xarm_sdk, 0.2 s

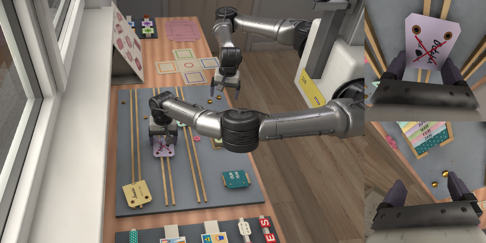R 358 -166 99, 0 0 -100, 97 -25 0, 88. L 617 31 35, 0 0 -100, 100 0 0, 75. Base. Camera 638 891 894, -8 -74 -66, -100 8 3
right.set_servo_cartesian([358.0, -165.6, 98.8, 179.9, 0.0, 75.5])
right.set_gripper_position(799)
left.set_servo_cartesian([617.3, 31.1, 34.7, -179.9, 0.0, 89.8])
left.set_gripper_position(679)
base.move(0.0, 0.0, 0.0)

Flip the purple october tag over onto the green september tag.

right.set_servo_cartesian([377.4, -159.0, 112.5, 180.7, -5.6, 70.4])
left.set_servo_cartesian([617.3, 31.2, 60.6, -179.9, 0.7, 89.3])
left.set_gripper_position(625)
base.move(0.0, -0.1, 0.0)
